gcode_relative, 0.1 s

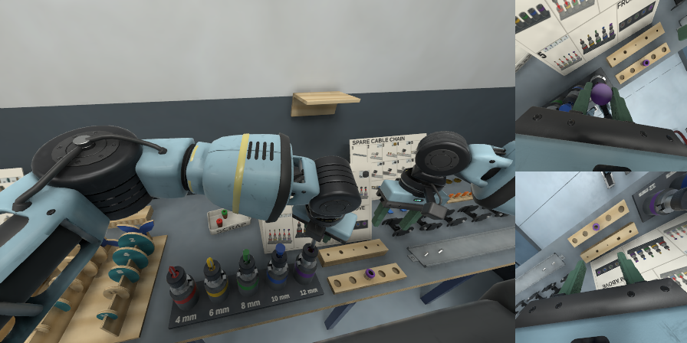R 325 -408 235, 0 1 -100, 33 94 1, 58. L 330 -206 237, 23 -22 -95, -72 -70 -2, 33. Base. Head -10 36. Camera 104 -16 605, 80 -15 -58, -18 -98 0

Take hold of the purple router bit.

T2 G91 G1 X0.0 Y0.0 Z0.0 A0.0 B0.0 C0.0 S0.4
